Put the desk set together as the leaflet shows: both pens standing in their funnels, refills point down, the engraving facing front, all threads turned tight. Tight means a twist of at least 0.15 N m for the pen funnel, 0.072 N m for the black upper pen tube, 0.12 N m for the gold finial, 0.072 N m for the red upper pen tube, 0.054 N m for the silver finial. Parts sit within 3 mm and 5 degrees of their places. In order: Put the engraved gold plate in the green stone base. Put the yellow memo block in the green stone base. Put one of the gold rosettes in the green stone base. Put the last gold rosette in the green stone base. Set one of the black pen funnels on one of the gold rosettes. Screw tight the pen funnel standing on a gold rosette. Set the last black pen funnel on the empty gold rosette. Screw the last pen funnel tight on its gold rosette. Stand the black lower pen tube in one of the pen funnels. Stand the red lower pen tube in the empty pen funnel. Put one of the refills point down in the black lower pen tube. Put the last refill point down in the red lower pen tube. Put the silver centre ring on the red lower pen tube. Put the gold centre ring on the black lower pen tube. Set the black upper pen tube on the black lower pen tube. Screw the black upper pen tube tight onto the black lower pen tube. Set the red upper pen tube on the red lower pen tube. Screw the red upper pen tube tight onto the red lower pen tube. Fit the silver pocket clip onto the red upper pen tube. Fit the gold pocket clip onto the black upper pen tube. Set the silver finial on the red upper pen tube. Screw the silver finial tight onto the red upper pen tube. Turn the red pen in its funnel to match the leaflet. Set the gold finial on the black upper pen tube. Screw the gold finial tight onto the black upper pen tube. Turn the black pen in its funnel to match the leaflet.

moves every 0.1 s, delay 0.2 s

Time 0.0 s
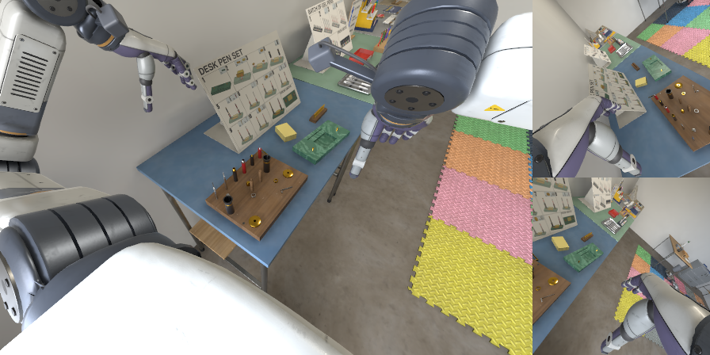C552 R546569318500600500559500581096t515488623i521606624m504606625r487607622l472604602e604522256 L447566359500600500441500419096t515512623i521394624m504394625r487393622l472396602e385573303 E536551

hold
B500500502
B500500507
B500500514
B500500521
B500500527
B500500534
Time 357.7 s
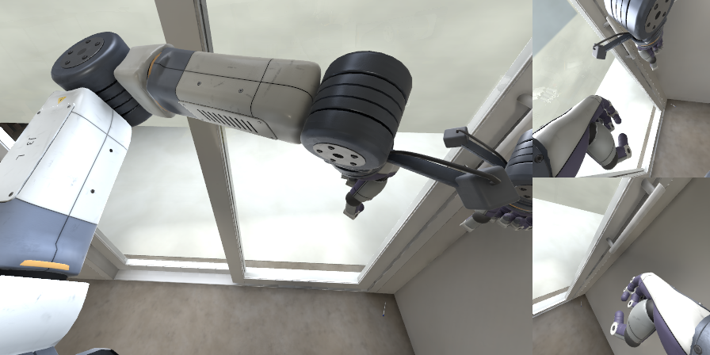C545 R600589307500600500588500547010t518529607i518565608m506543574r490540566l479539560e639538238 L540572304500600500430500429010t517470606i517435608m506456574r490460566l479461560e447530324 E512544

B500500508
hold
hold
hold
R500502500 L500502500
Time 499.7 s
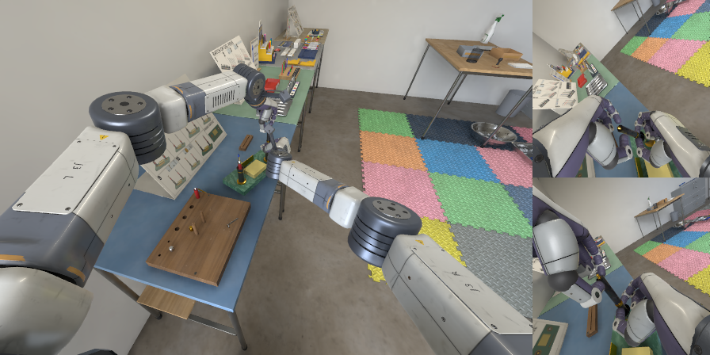C545 R501621418443544570578500563000t518535606i519556608m507545562r490543556l478542551e552585300 L501604416498600500470500405010t518471607i518435608m506457571r491461562l478461556e445548328 E512544

L501500499501455500500i501505500r500499501
L501500499501457500500i500505500
L501500499500465500500t500504500i500505500
L501500499500482500500i500505500
L500501499500502501500t501496498i501504497m500500499e500495501
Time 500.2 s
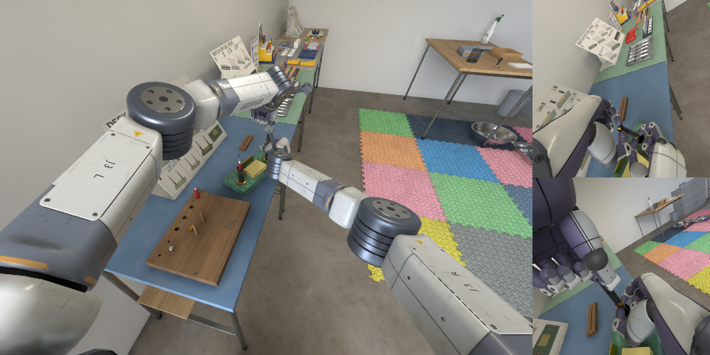C545 R501621418443544570578500563000t518535606i519556608m507545562r490543556l478542551e551585300 L501604416498600501546502411003t518467606i518442608m506457574r490460566l478461559e467549325 E512544

L499501500499522501500t501488495i502508494m500500497r500500497l501499498
L500501500498536500500t502484492i503512491
L501500501498543499500t501486493m500500497r500500497l501499497
L501500501499546500500t501486493i503514491m500500497r500500497l501500498
L501500501499544500500m500500497l500500498
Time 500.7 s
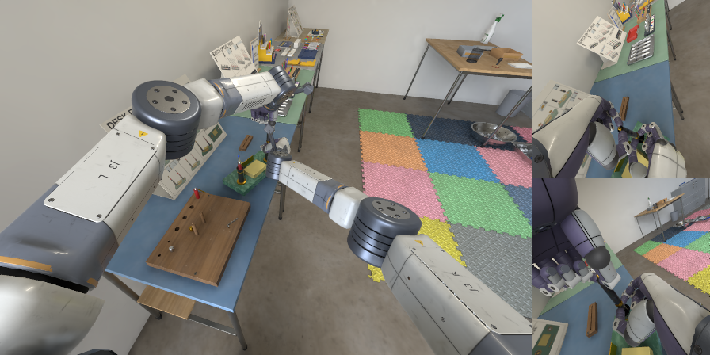C545 R501621418443544570578500563000t518535606i519556608m507545562r490543556l478542551e552585300 L501604416497600500519501402002t519466606i518443607m506457571r490460563l479460557e453546327 E512544

L501500500499541499500m500500497r500500497l500500498e479513501
L501500501499538499500m500500497r500500497l500500498
L501500501499537499500
L502501501499532499500t500491495i502510494
L501501500500518499500t500498499i501503499m500500501r500500501l500500501
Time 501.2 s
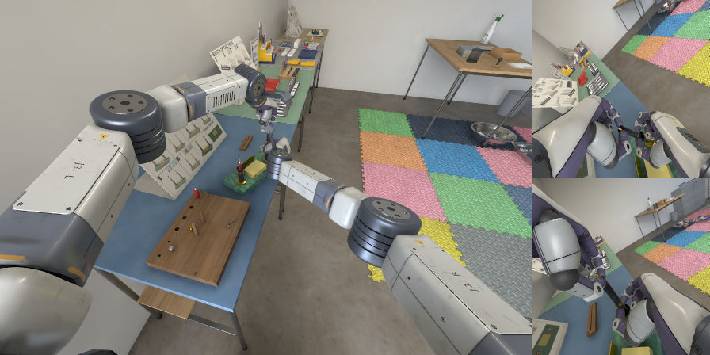C545 R501621418443544570578500563000t518535606i519556608m507545562r490543556l478542551e552585300 L501604417497600500446499416001t519466606i518443608m506457567r490460560l479460554e445553328 E512544

Lt500502500i500499500
L500500500500500500500t500504501i499496500
Rt503515493i504484487 L500500500500494500500t500505500i499495499m500500501
L500500500500481500500
L499500500501469500500t499500500i499497500m500500502r500500502l500500502e486481499
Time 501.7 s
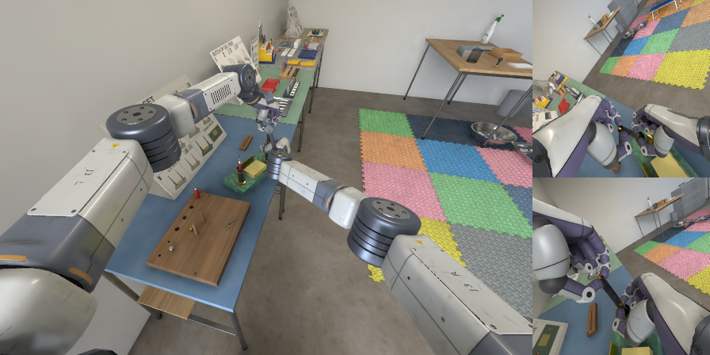C545 R501621418443544570578500563000t518535606i519556608m507545562r490543556l478542551e552585300 L502604417498600500429499430005t519469607i518441608m506457567r490460560l478460555e447555328 E512544

L499500499501464500500i500498500m500500504r500499503l501501503
R501500500 L500500499501461500500m500500505r500499503
L501500499501458500500t499495500i501505500m500500505r500500504l501501503
L501499499501456500500t499495500i500505501
L500499499501456500500i500505500l500500502
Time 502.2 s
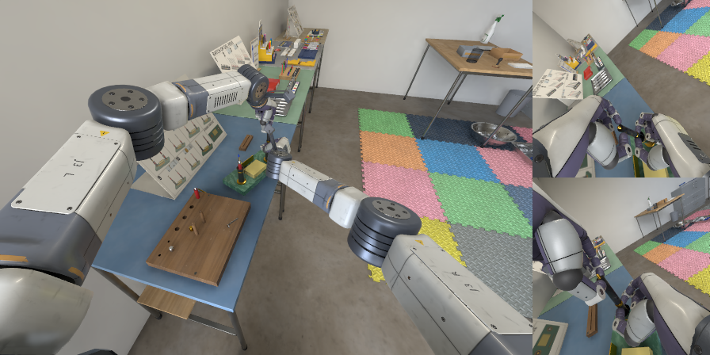C545 R501621418443544570578500563000t518535606i519555608m507545562r490543556l478542551e552585300 L501604416498600500474500403008t518470607i518437608m506457571r490459563l479461557e445547328 E512544

L500499500501457500500t500499500i500505500
L501500500501462500500t501499498i501504498
L501501499500478500500t502492495i502508495m500500497r500500498l500500498
L501501498499497500500t503485491i503512492r500500497l501500497
L500501500499517501500i502513492m500500497e476488504
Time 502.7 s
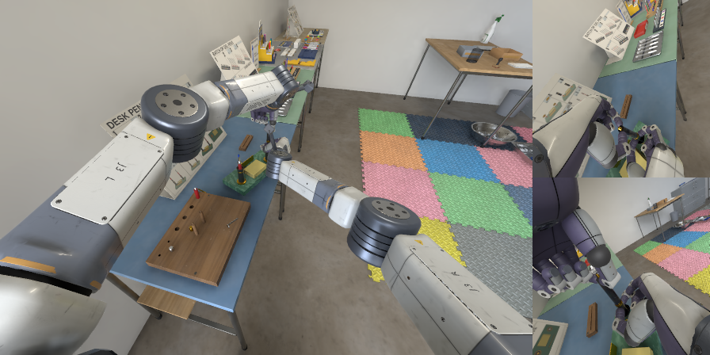C545 R501621418443544570578500563000t518535606i519555608m507545562r490543556l478542551e551585300 L501604416498600501549502413003t517467607i518443608m507457574r490460566l479461560e466549326 E512544

L500500501499533501500t502484491i503515491m500500497r500500497l501499497
L501501500499541500500m500500497r500500497
L502501500499544499500m500500497l500500498
L502501501498543500500m500500497r500500497l500500498
L501501501499541500500e479511501
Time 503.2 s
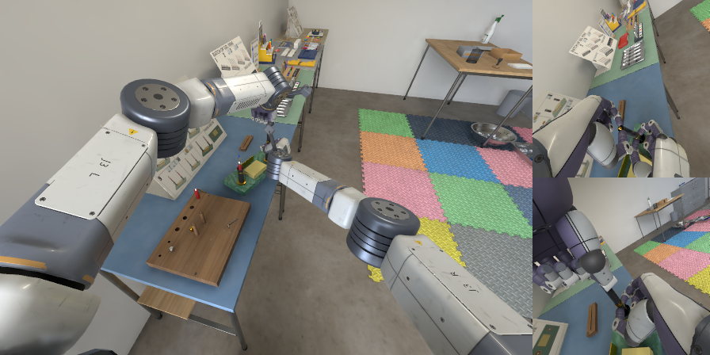C545 R501622418443544570578500563000t518535606i519555608m507545562r490543556l478542551e551585300 L501605416497600501515501401001t518466606i519443608m507457570r490460562l479460556e454546327 E512544

L502501500499539499500m500500497r500499497l500499498
L502501500499537500500
L501501501499534500500t501487494i502513493m500500498l500500499
L501501500499522500500t501495498i501505498m500500501r500501500
Lt500501500i500499500r500501501l500501501
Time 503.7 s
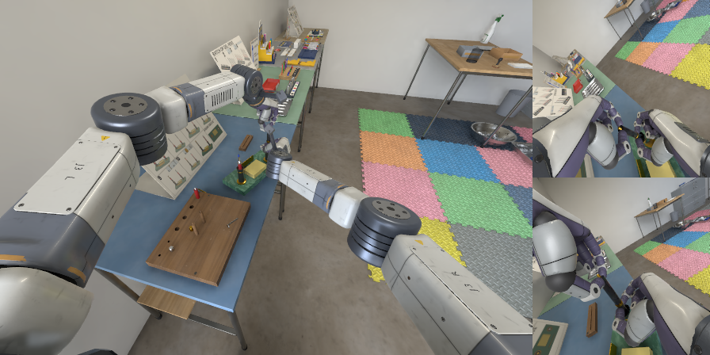C545 R501621418443544570578500563000t518535606i519555608m507545562r490543556l478542551e552585300 L502604417498600501439499421001t518466606i519443608m507457565r491459558l479460553e447554328 E512544

Lt500503500i499497500
L500501500500498500500t500505500i499495499r500500501
L500500500500486500500i499496500
L499500500501472500500t500502500i499496500m500500501r500500501l500500501
L499499500501464500500t500499500m500500504r500500503l500500502e492480499
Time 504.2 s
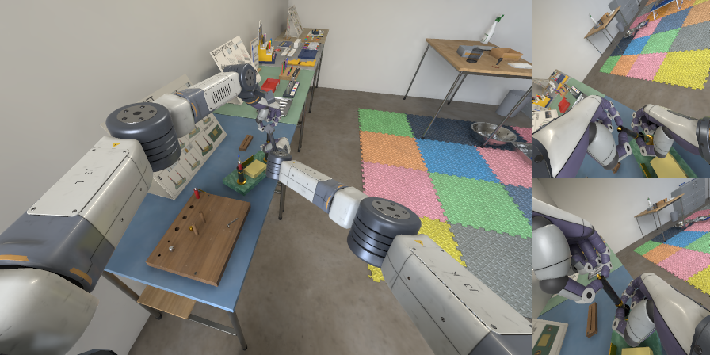C545 R501621418443544570578500563000t518535606i519555608m507545562r490543556l478542551e551585300 L502604417498600500429499429005t518469606i519440608m507457566r491460559l478461553e448555328 E512544

L499500500501461500500m500500506r500500504
L500499500501460500500t499495500i500505500m500500507r499500506l501500505
L501500499501458500500t499495500e528487498
L500499499501455500500
L500499499501457500500t500502500i501505500
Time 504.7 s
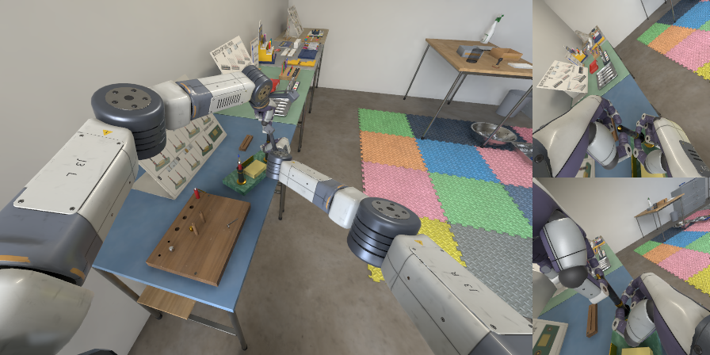C545 R501621418443544570578500563000t518535606i519555608m507545562r490543556l478542551e551585300 L501605417498600500492500400005t518468606i518439608m507457573r490460564l479461557e450545327 E512544

L501500500501460500500i501505500
L501500499500473500500t501501499i500501499
Lt502492496i501505496m500500498r500499498l500500499
L500501499499509501500t502485493i502510492m500500497r500500497l500500497
L499501500499527501500t501489495i502509495e461485506
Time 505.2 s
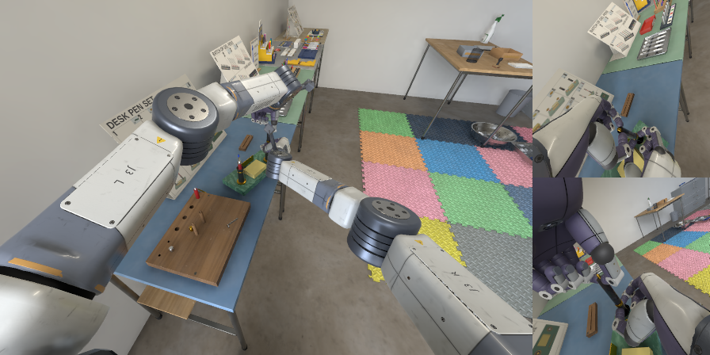C545 R501621418443543570578500563000t518535606i519555608m507545562r490543556l478542551e551585300 L501604416498600501553502415004t517469606i519443608m507457574r490460566l479461559e469549325 E512544

L500501501499539500500t500493497i501506496m500500497r500500497
L500501501499544500500t500492496i502508495m500500497r500500497l501499498
L501501501499544500500t500491495i501510494m500500497l501499498
L501501501499543500500t500489494i502511493m500500497r500500497l501499498e474509502
L501501501499541499500t501488494i503513492m500500497l500500498
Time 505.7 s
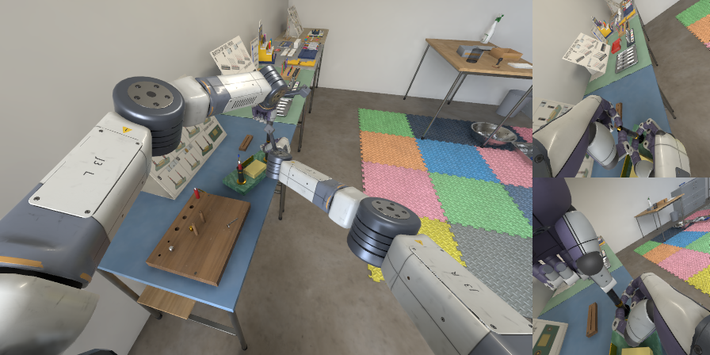C545 R501621418443544570578500563000t518535607i519555608m507545562r490543556l478542551e551585300 L501604417497600501497500400001t518466606i519442608m507457570r490460561l479460555e448546328 E512544

L501501501499538499500t501486493i503514491m500500497r500499497l500500498
L500500501499536500500m500500497l500500498
L501501500499528500500m500500497r500499498l500499498
L501501500500514499500m500499498r500499498
hold
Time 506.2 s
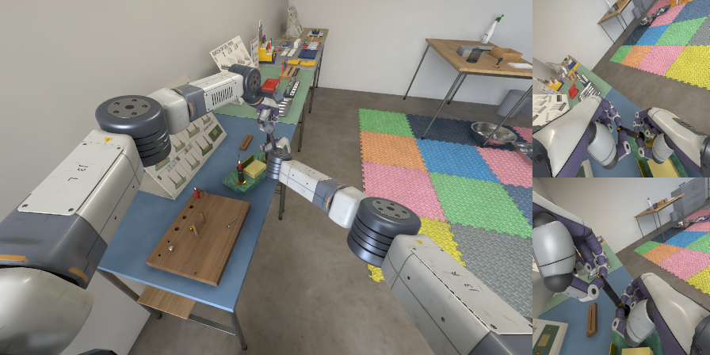C545 R501621418443544570578500563000t518535607i519555608m507545562r490543556l478542551e552585300 L502604417497600500433498426001t518466606i519443608m507457565r490459558l479460552e448554328 E512544

hold
Lm500499499r500498499l500499499
Lt501493497i501508496r500499500
L500500499t501500500i500501500m500501500r500501500l500500501
L500500499500499500500t500502500i500498500m500501501r500501501l500501501
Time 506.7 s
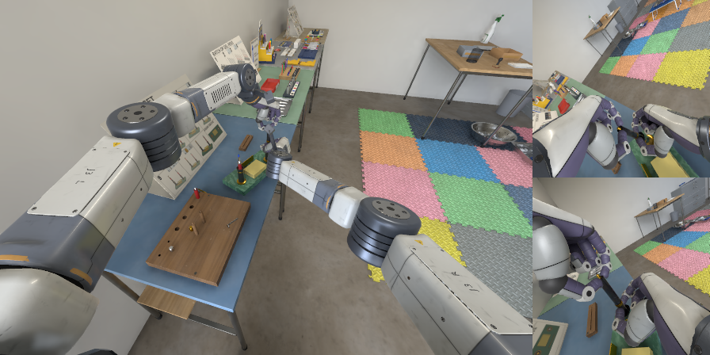C545 R501621418443544570578500563000t518535607i519555608m507545562r490543556l478542551e551585300 L502604417498600501428499430002t518466606i519443608m507455563r490457556l478458551e449555328 E512544

Lt500505500i500496500
L500500500500491500500i500496500
L500500500500477500500t500502500
L499499500501467500500i499497500m500500504r500501502l500500501e489481499
L499499499501463500500m500500506r500501504l500500503
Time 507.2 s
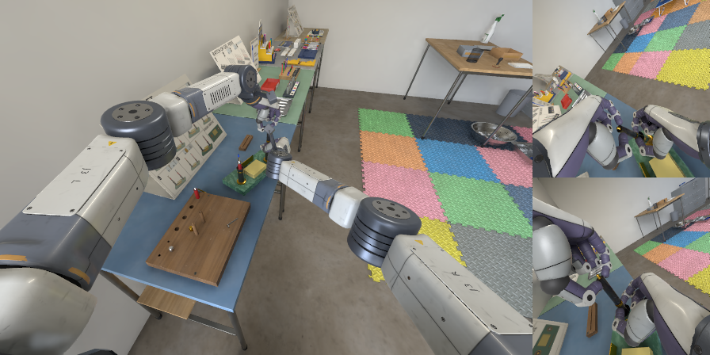C545 R501621418443544570578500563000t518535607i519555608m507545562r490543556l478542551e552585300 L502604416498600500441499419008t518470606i519438608m507456564r490458557l478459552e445553328 E512544

L500499499501460500500t499498501i499503500m499500510r500501508l501502508
L501500499501458500500t500495501i500505500r500500507e525485499
L501500500501456500500i500505500
L501499500501456500500t500496500i501505500
L501500499501457500500t500502500i501505500
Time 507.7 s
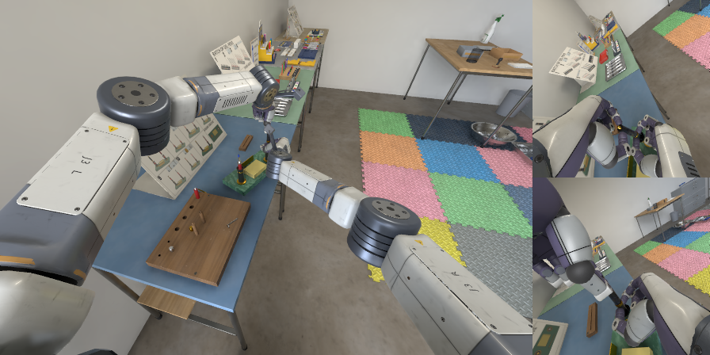C545 R501621418443544570578500563000t518535607i519555608m507545562r490543556l478542551e551585300 L501604416498600500511501401003t518467607i518441608m506456574r490460565l479461559e453544327 E512544

L501500498501466500500t500500499i500502499
L501501498500484500500t501493495i501507495m500500498r500500499l500500498
L500501499499504500500t502486492i502511492m500500497r500500497l501500497
L499501500499524501500t502484491i503514491e468485506
L500500501499537501500t502486492m500500497r500500497l501499497
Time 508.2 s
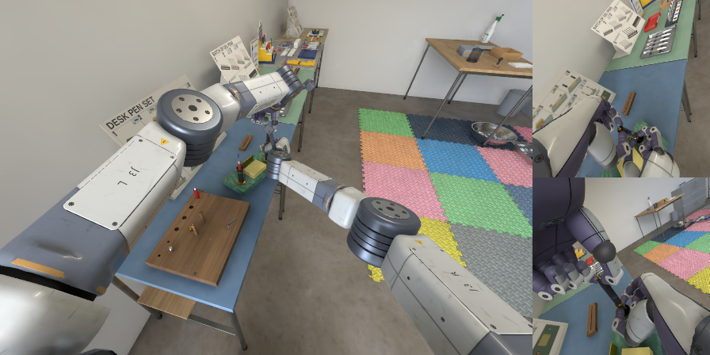C545 R501621418443543570578500563000t518535606i519555608m507545562r490543556l478542551e551585300 L501604416498600501550502414002t517466606i518443608m506456573r490459564l479461558e467548325 E512544

L501500500498543500500t501484492i503515491m500500497r500500497
L501500500498545499500t501484492m500500497l500500498
L501501501499544499500i503516490m500500497r500500497l500500498
L501501501499542499500
L502501500499539499500m500500497r499500497l500499498e493515501
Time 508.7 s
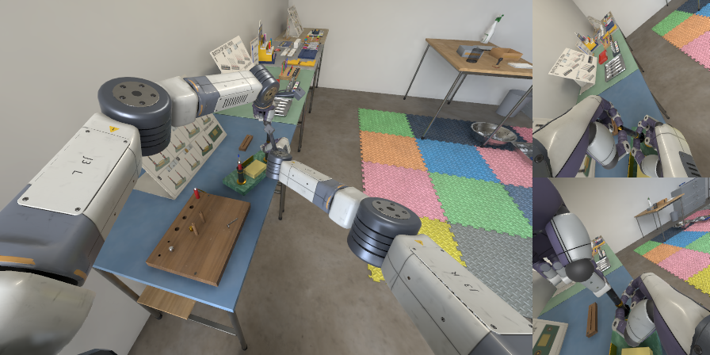C545 R501621418443544570578500563000t518535607i519555608m507545562r490543556l478542551e552585300 L501604416497600500485500401001t518465606i519443608m506456569r491459561l479460555e449545327 E512544

L502501500499537500500
L502501500500531500500t501491495i501510494r500500499l500500499
L501501500500517499500t500498499i500502499m500500501r501500501l500501501
Lt500502500i500498500m500500502
L500501500500499500500t500504501i500496500r500500501
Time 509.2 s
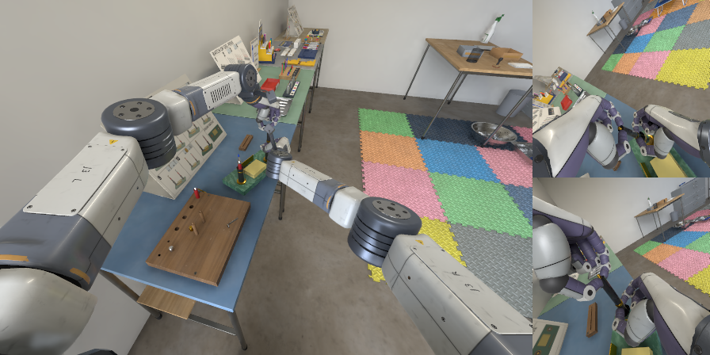C545 R501621418443544570578500563000t518535607i519555608m507545562r490543556l478542551e552585300 L502604417498600501428499430001t518466606i519443608m506456565r490460558l479460553e448554328 E512544

L500500500500493501500t500505501i500495500
L500500500500480500500t500504500
L499499500500469500500t500501500i500497500m500500503r500500502l501500502
L499500500501463500500i499498500m500500505r500501503l500500503
L500499499501460500500m500500505r500502503l500500503e509479498
